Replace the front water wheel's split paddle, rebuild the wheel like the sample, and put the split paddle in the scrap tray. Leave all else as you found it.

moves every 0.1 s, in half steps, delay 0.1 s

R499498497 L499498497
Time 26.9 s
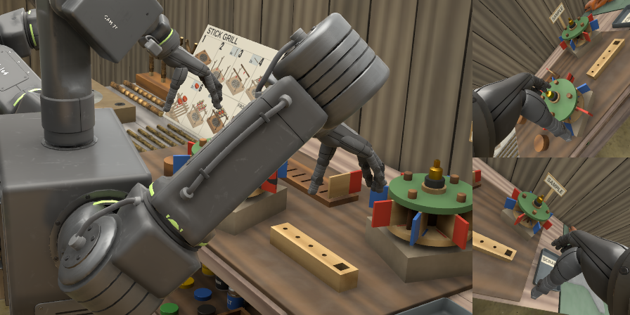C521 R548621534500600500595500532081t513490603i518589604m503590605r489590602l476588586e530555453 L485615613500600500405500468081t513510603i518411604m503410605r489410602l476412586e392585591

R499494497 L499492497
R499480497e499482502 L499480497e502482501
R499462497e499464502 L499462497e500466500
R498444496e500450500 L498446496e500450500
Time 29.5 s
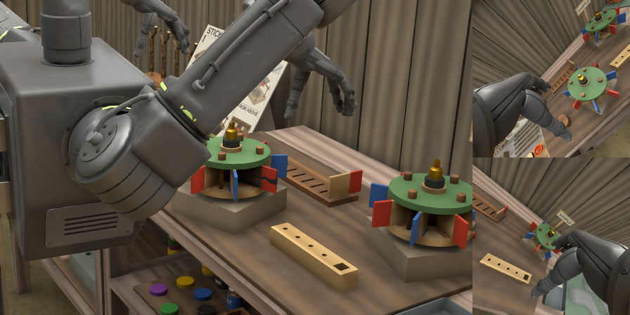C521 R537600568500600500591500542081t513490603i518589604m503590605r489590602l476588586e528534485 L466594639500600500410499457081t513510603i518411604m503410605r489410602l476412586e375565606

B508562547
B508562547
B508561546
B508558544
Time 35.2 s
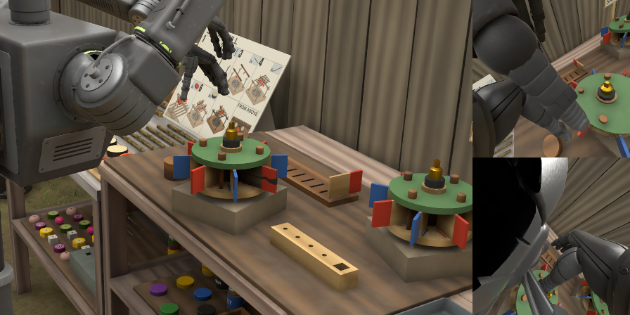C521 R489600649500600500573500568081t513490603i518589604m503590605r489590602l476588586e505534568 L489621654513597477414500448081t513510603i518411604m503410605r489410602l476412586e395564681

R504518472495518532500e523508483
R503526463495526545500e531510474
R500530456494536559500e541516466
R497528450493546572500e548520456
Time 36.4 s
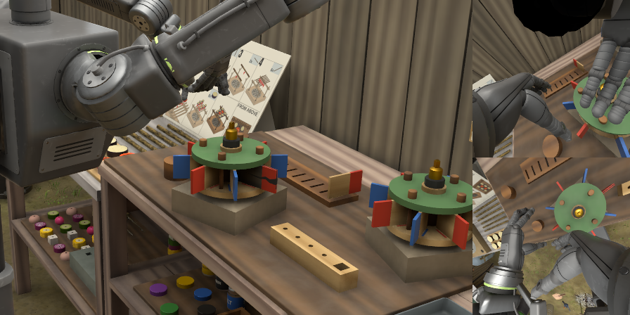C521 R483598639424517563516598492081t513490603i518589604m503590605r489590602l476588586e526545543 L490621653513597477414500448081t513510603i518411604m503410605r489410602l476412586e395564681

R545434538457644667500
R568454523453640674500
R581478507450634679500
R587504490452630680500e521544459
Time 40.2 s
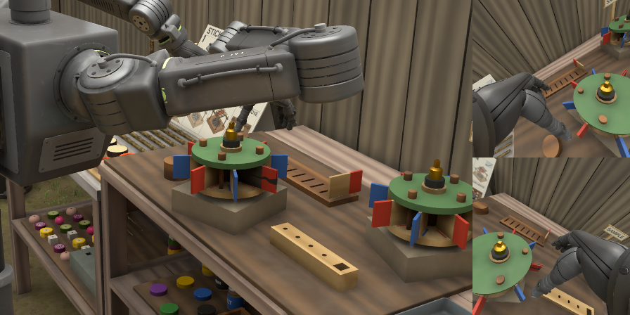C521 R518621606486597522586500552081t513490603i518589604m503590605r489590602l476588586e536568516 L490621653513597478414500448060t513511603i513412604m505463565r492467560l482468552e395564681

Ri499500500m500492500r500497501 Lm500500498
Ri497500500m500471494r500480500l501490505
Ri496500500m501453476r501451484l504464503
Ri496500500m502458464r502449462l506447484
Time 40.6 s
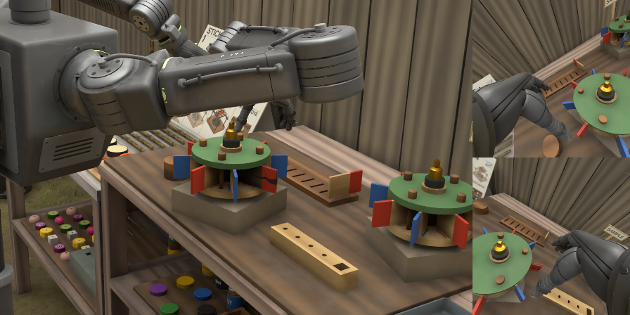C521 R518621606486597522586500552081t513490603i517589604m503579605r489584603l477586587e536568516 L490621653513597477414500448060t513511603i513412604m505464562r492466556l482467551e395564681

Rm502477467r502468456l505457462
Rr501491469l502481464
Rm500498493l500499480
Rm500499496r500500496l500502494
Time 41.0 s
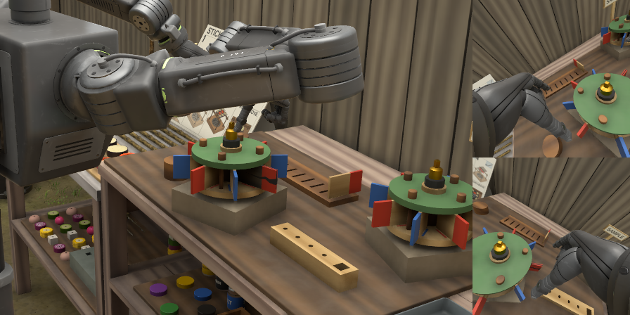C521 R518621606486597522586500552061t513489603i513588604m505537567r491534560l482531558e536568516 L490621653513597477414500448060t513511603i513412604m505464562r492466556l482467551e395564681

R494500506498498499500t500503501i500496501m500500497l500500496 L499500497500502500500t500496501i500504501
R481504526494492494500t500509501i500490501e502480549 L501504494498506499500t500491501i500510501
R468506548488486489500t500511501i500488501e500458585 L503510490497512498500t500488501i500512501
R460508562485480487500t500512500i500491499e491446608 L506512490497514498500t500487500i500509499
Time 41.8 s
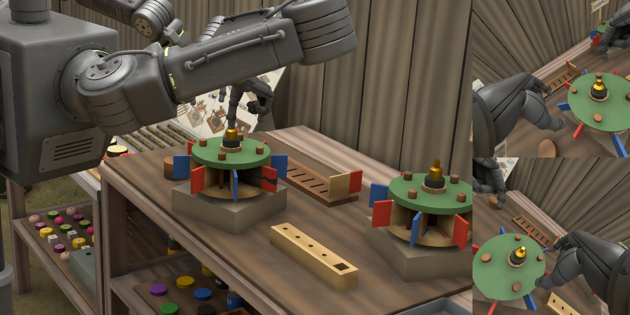C521 R511623619493599510578499563035t513507605i513571606m505537562r491534555l482533550e534559537 L491623651512596473409499458031t513491604i513431605m505464562r492466556l482467551e396566682

R462508559486482488500t499494500i499506500m500500501r500500501l500500501e463468592 L506514485494516499500t500491500i500511500
R474506538491488492500 L506514485494516499500t500492500i500505500
Rt500493500 L507512488494516499500t500497500i500504500
L508512486497516498500t500497500
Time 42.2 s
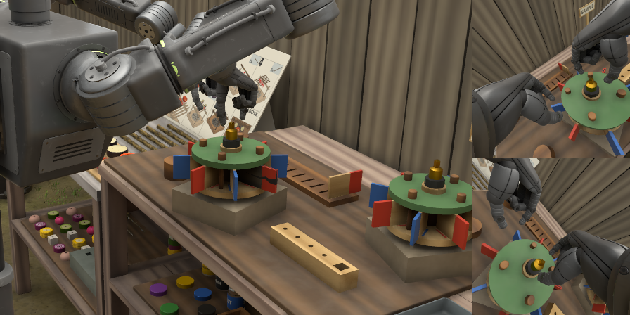C521 R505625629500600500570500571029t513511605i513568606m505537562r491534555l482533550e528553553 L492626649510595469406499467013t513479605i513444606m505464562r492466556l482467551e397568682

L509512484497516498500t500494498i501509498m500500499r500500499l500500499
L509512484497516498500t499500500i500501500m499500500
L506514485494516499500t499500500
L505514487494516499500t500501501
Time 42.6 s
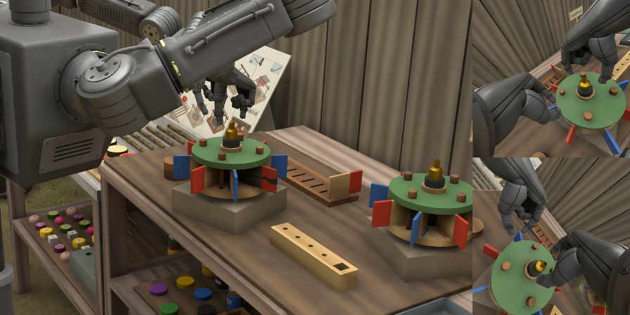C521 R504625629500600500570500572033t513508605i512571606m505537562r491534556l482533550e528553553 L494628647508594466403499476005t513474604i513449605m505464562r492466555l482467550e399570683

L507514488495516497500
L508512486495516497500
L508514486495516497500e516512500
L505516487494518499500e516514500
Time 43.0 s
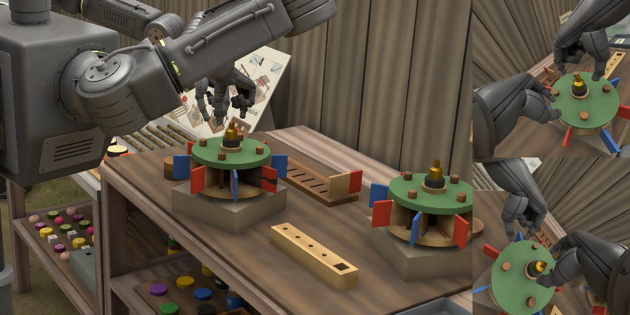C521 R504625629500600500570500572033t513508605i512571606m505537562r491534556l482533550e528553553 L495630645505592462401500486008t513476605i513447605m505463562r492466555l482467550e401573683

L504520489496518500500e516518500
L504526489496514500500e515528502
L503534490497510498500
L502538492
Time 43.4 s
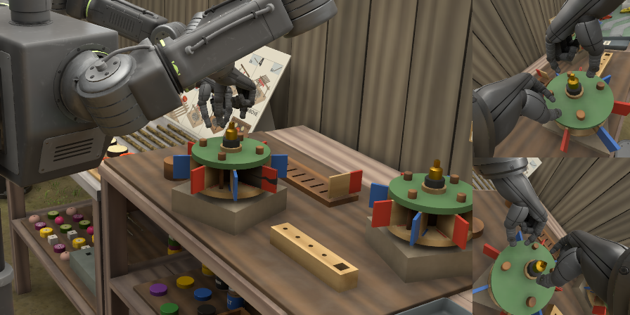C521 R504625629500600500570500572033t513508605i512571606m505537562r491534556l482533550e528553553 L496634643501591459400500496008t513475605i513447605m505463562r492466555l482467550e403576683

L500538496
L498534499
L498528499
hold
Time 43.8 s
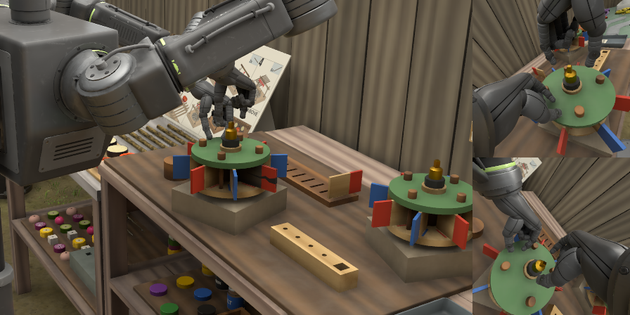C521 R504625629500600500570500572033t513508605i512571606m505537562r491534556l482533550e528553553 L497640642501591458400501498008t513476605i513447605m505463562r492466555l482467550e404580683

Li499499500
Lt498500500i499499500
L499520497501500503500
Li498498500
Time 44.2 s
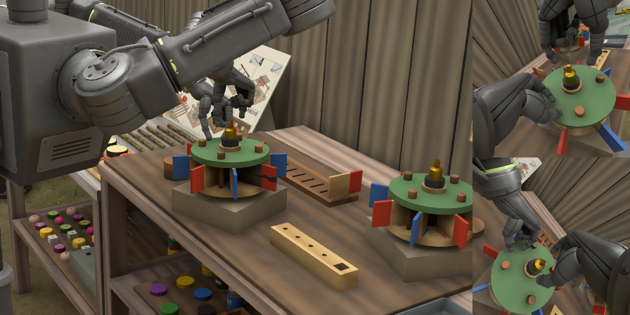C521 R504625629500600500570500572033t513508605i512571606m505537562r491534556l482533550e528553553 L497640643502591458400501498008t514476605i514447605m505463562r492466555l482467550e404581683

Lt497500500
hold
Li498497501
R504500500 Lm501500500
R506500501 Lt499492498i500505499m501500499
Lt500484495i502513495m501500497r500500497l500500498
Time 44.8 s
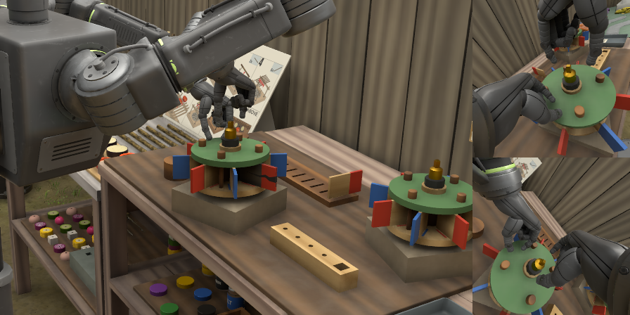C521 R504625629500600500570500572033t513508605i512571606m505537562r491534556l482533550e528553553 L497640643502591458400501498008t514476604i513447605m505463562r492466555l482467550e405581683

Lt501481494i503516494l501500498
Lt500488496i502513496m500500497
Lt498496499i500504499m500500497r500500498l501499498
Rt500501500 Lt498499500i500501500r500500498
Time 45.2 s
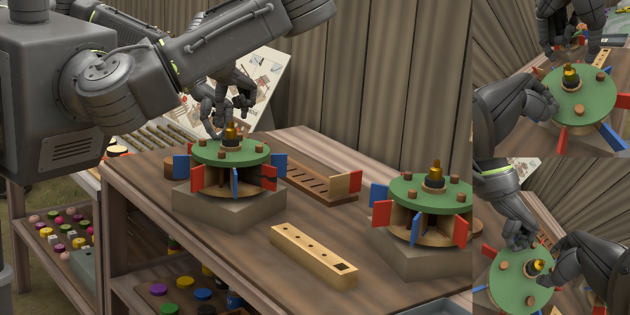C521 R505625629500600500570500572033t513508605i512571606m505537562r491534556l482533550e528553553 L497641643502591458400501498000t516464601i515456602m506463559r492466553l482467548e405581683

R498506499t500505500i500496500 Lt497503502i499497502m500500497r500500498l500500498
R497516501 Lt497505502i499495502r500500498l500500498
R496526502i500496500 Lt497507503i499494503m500500498r500499498
R498530503t500504500i500495500 Li499493503r500499499
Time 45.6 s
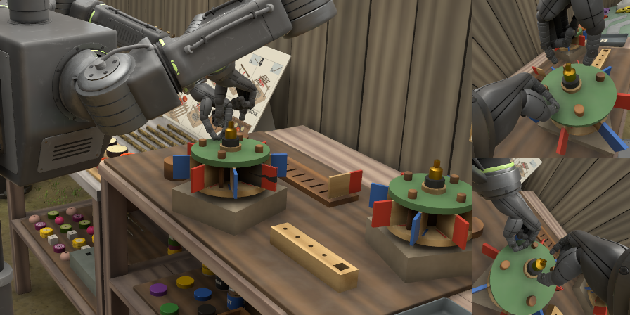C521 R504626629500600500570500572028t513512605i512567606m505537562r491534556l482533550e528554554 L497641643502591458400501498000t516465601i514456602m506463556r492466550l482466545e405581683

R499532502t500504500i500495500 Lt497508503m500500501r500499501l500500501
R500530500t500504500i500494500 Li499492503m500500502l500500502
R500524500t500504500i500494500 Lt497509503m500500503r500500502
Rt500505500i500493500 Lr500501502l500500502
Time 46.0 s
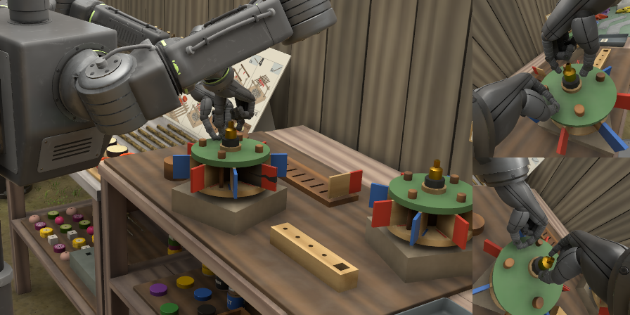C521 R504632630500600500570500572021t513516605i513562606m505537562r491534556l482533550e529557556 L497641643502591458400501498000t516465602i515456602m506463557r492465551l482466546e405581683

Rt499505500i500493500 Li498491503m499500502
R499500497t499505500i500493500 Lr500500502
Rt500505500 Lm500500502
Rt500505499i500498499 Ll501501501
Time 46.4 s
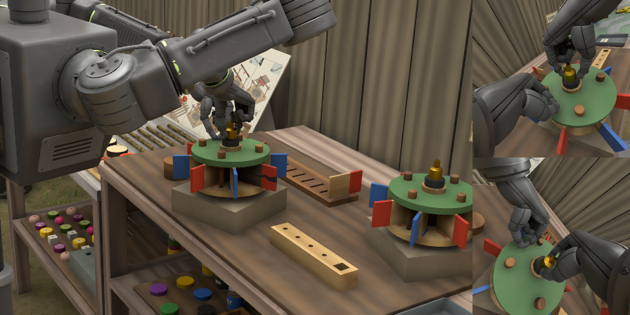C521 R504633630500600500570500572012t512521605i512556606m505537562r491534556l482533550e529558557 L497641643502591458400501498000t516465602i514456602m505463559r492466553l482466548e405581683

Rt500503499i501493498
Rt502519494i504477492m500500498r500500498l500500499
Rt504533485i508464481m500500497l501500498
R500500500500498500500t506540478i510458473r500500497
R500500500500472500500m500500497l501500498
R500500500500436500500r500500498l501500498e515502453
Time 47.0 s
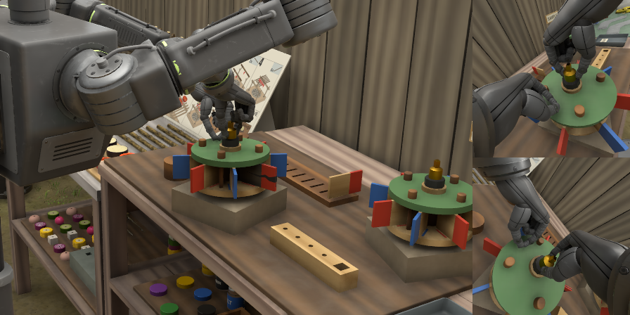C521 R504633630500600500569500572008t513525604i513553606m505537560r492534553l483533548e529558557 L497641643502591458400501498000t516466602i514456602m506463560r492466554l482467548e405581683

R498500499500406500500m500500497r500500498
R497500501500392500500r500500498l500500498
R495498501499390502500
R492498502499392502500t501535480i510459473m500500498r500500498l500500498
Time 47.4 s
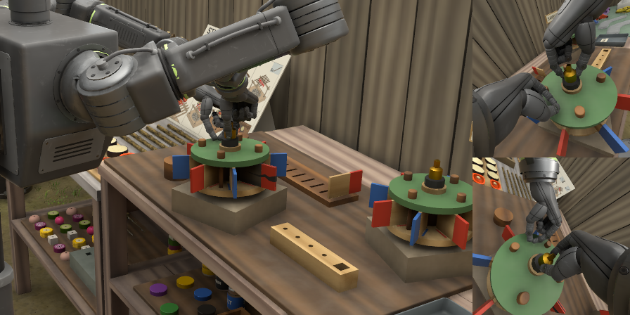C521 R505633629501600499524501597006t517527604i513554606m505537557r492534551l483533546e532559547 L497641643501591458400501498000t515467602i514455603m506463560r492466554l482467548e404581683

R492498502501396503500e514530480
R492498502502398501500t499534480i510458472m500500498r500501498l500501498e528576479
R495498501503396502500
R496498500501392503500m500500498r500501498
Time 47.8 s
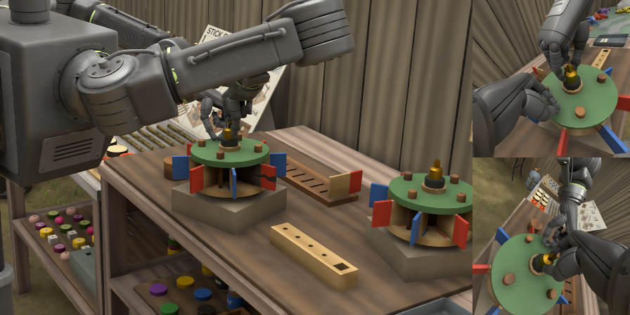C521 R505633630502600499464502593005t511528603i513554605m505537555r492534549l482533544e535563542 L497641643502591458400501498000t515467602i514455603m506463560r492466554l482467548e405581683

R496496500501400503500
R495496497501430503500
hold
Rt510533481m500501499r500501499l500501499
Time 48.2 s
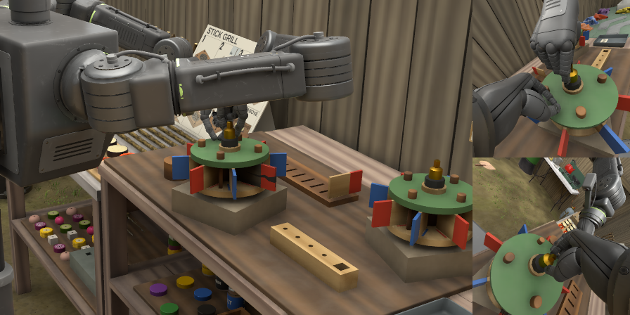C521 R504633630501600500422500563004t508529603i513553605m505537553r492535548l482534543e537577545 L497641643502591458400501498000t516467603i514455603m506463560r492466554l482467548e404581683

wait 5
Rt508525488i506469484
R498494496t502508498i501490497
R499496497t500499500i500501500
R499496497498500499500t500499500i500502500
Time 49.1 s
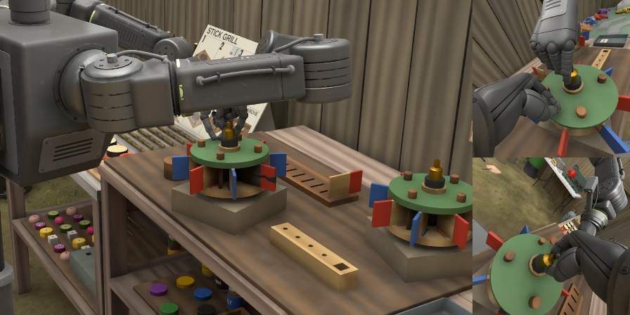C521 R504633630500600500421500561005t508528603i513553605m505538552r492535547l482535542e537578546 L497641643502591458400501498000t517468603i514455603m506463560r492466554l482467548e404581683

R501490498492500491500t501499500
R501482498486500480500t501499500i500501500e489458524
R501484498486500480500t502493500i500504500m500499502r500500501l500500501
Rt503487500i500510499m500499505r500499503l500499503
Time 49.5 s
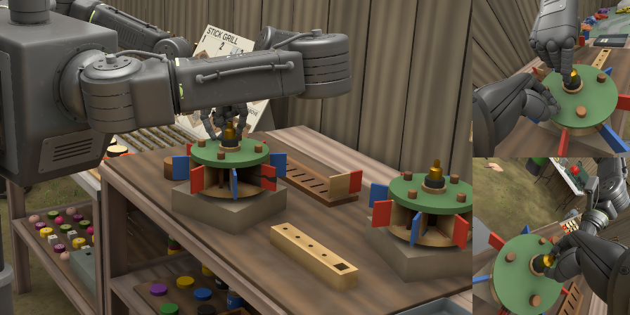C521 R504632629505600496421506561010t508526603i512558606m505538552r492535547l482535542e537576547 L497641643502591458400501498000t516467603i514455603m506463560r492466554l482467548e404581683

Rt503483501i501516499r500499506l500498505
Rt503482501i501518499m500500505l500499503
Ri500510500m500500505
Ri500503500m500500505r500500502l501500501
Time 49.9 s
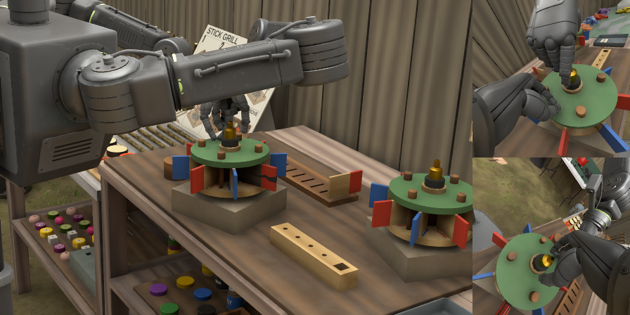C521 R505630629510599493422513561034t511509604i513574605m505537557r492534552l482533547e536572549 L497641643502591458400501498000t516467603i514455603m506463560r492466554l482467548e405581683

Ri500499500
Rr500500502
Ri500499500l500500501
Rl500500501
Rl500500501
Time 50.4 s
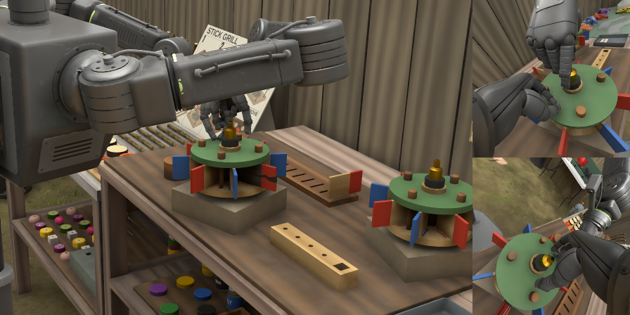C521 R505630629510599493422512561042t512502604i513576605m505537562r492534555l482533548e536572549 L497641643502591458400501498000t516467603i514455603m506463560r492466554l482467548e405581683

Rl500500501
Rl500500501
Rl500500501
hold
R498500499
R496500500
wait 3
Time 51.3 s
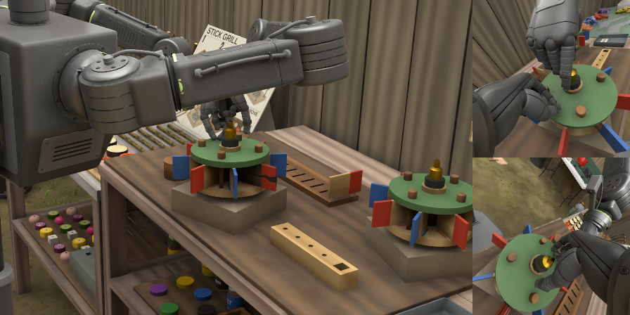C521 R504631629510599493422513561042t512502604i513576605m505537562r492534555l482533550e536572549 L497641643502591458400501498000t516467603i514455603m506463560r492466554l482467548e405581683

R508500474500506500500
R516500452500510500500 L496516495
R523500444500514500500 L496518495
R523500456500514500500
R524502470499516502500
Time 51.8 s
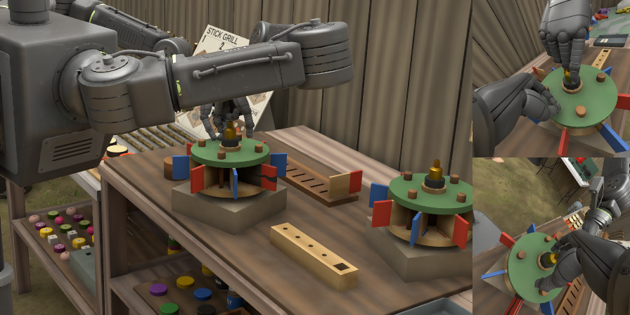C521 R506630623510599493425512565042t512502604i513576605m505537562r492534555l482533550e537572542 L497641643502591458400501498000t516467603i514455603m506463560r492466554l482467548e404581683

R526502483499516502500
R530500496500516500500e500494488
R532500509500516500500i498498500
R525500524500516500500
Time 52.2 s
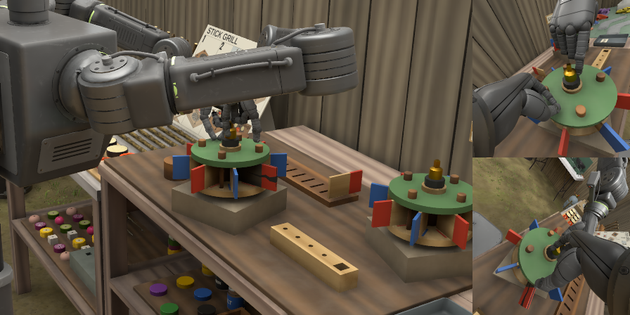C521 R510631619508599491431512571043t512502604i515578605m505537562r492534555l482533550e538573537 L497641643502591458400501498000t516467603i514454603m506463560r492466554l482467548e404581683

R515500534500516500500i497501500
R493500535498516499500i497503500
R476500530499516497500i498505500 L496518495
R463500516501516498500i498506499
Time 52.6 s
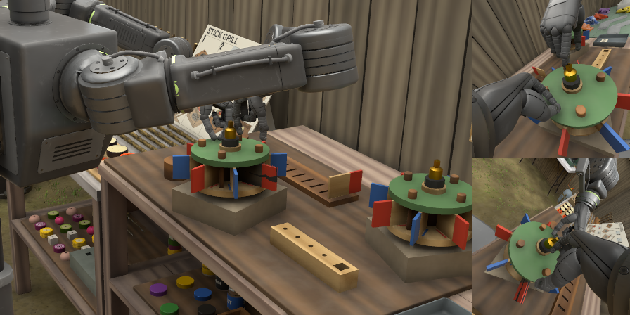C521 R513631624507599490438512577040t512502604i512572606m505537562r492534555l482533550e537572539 L497641643502591458400501498000t516467603i514455603m506463560r492466554l482467548e404581683

R459500499501516498500i500506499
R464500486500516500500
R469500478500514500500i502501500e496478486
R481500473500514500500i503498501
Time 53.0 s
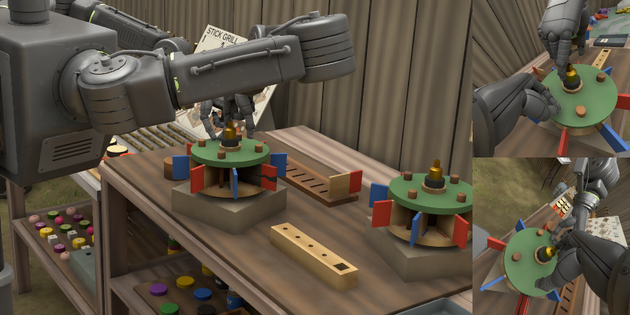C521 R507631625508599490446513583044t512502604i510580604m505537562r492534555l482533550e536569541 L497641643502591458400501498000t516467603i514455603m506463560r492466554l482467548e404581683

R490500469500514500500i502496501
R504498470499516502500i502495501
R514500471501516503500i501494501
R523500481500516500500
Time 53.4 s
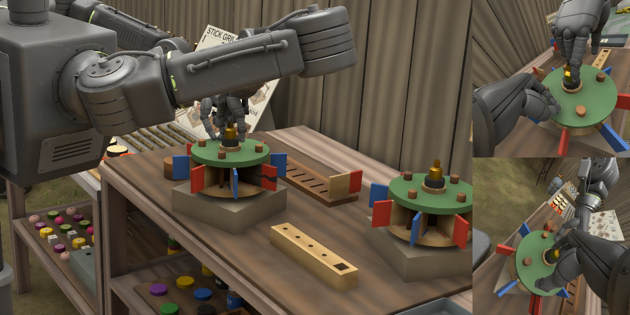C521 R505631620506599489453513587044t512502604i513580605m505537562r492534555l482533550e536566537 L497641643502591458400501498000t516467603i514454603m506463560r492466554l482467548e404581683

R530500492500516500500i499496500
R530500508500516500500
R527500520500516500500
R512500532500516500500i498502500
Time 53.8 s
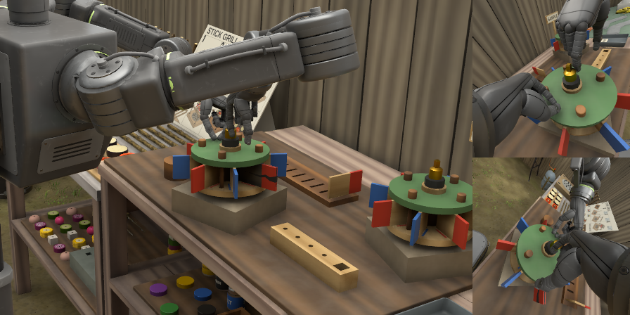C521 R510631618505599489463512592040t512502604i514572606m505537562r492534555l482533550e536566533 L497641643502591458400501498000t516467603i514454603m506463560r492466554l482467548e404581683

R495500536500516500500
R476500530500514500500i499505499e490480541
R464500519500514500500i500506499
R459498504501514498500i500505499
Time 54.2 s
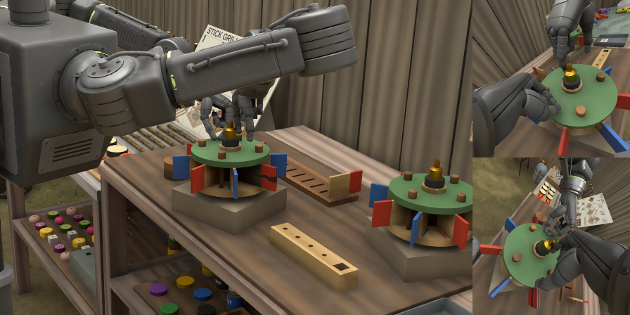C521 R510631623503599488471512595040t512502604i511573606m505537562r492534555l482533550e536565538 L497641643502591458400501498000t516467603i514455603m506463560r492466554l482467548e404581683

R461500491500516500500i501503500
R467500481500516500500i502500501
R476500474500514500500i502498501
R487500470500514500500i502496501
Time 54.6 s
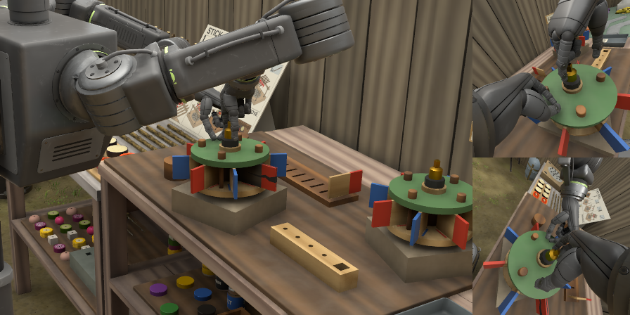C521 R503631623503599488480512597045t512502604i511581604m505537562r492534555l482533550e534561540 L497641643502591458400501498000t517467603i514455603m506463560r492466554l482467548e405581683

R499500469500514500500i501495501
R511500472500516500500i500495500
R523500481500516500500i499496500
R530500492500516500500e500496484
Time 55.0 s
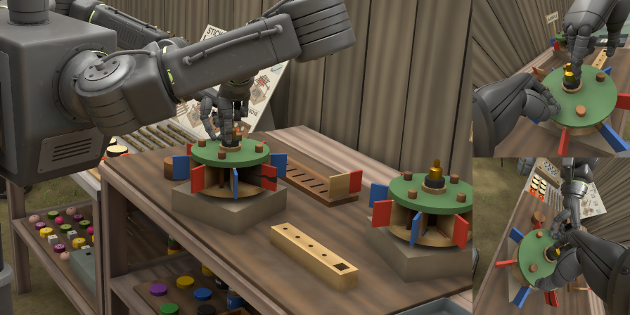C521 R502630618502599488488512599043t512502604i514577606m505537562r492534555l482533550e534560536 L497641643502591458400501498000t516467603i514454603m506463560r492466554l482467548e405581683

R535500504500516500500
R526500519500516500500
R514500531498516499500i498503500
R495500536498516499500i499503500
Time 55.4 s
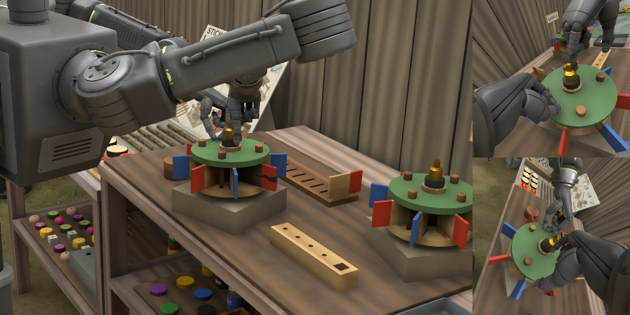C521 R507630618501599488498512599041t512502604i513573606m505537562r492534555l482533550e534559534 L497641643502591458400501498000t516467603i514454603m506463560r492466554l482467548e405581683

R478500534500514500500i499505500
R466500522500514500500i500504499
R461500508502514501500i501503500
R462500494500516500500i502500500
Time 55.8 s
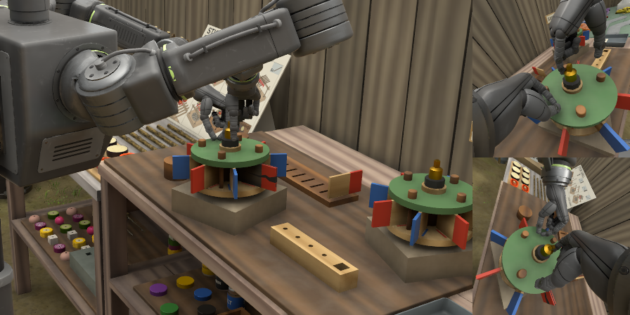C521 R504630624499599488508512599044t512502604i510579605m505537562r492534555l482533550e533557542 L497641643502591458400501498000t516467603i514455603m506463560r492466554l482467548e405581683

R466500487502516501500i502497501
R475500479500516500500i502495501e495488501
R484500472500514500500i501493501e497490494
R497500468500514500500e498492483
